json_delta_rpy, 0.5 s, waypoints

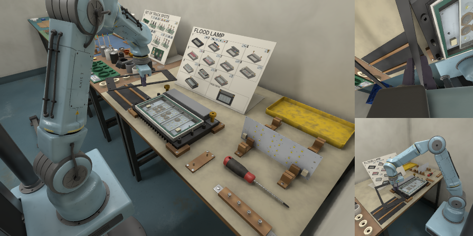R 463 236 103, -5 0 -100, -29 -96 2, 13. Base. Camera 99 -479 499, 48 63 -61, 78 -63 -3

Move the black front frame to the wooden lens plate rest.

{"arm": {"position": {"x": 15.4, "y": 42.9, "z": -73.1}, "rotation": {"roll": 0.8, "pitch": 0.2, "yaw": 15.9}, "grip": 0.00}, "base": {"forward": 0.0, "left": 0.2, "turn_left": 0.0}}
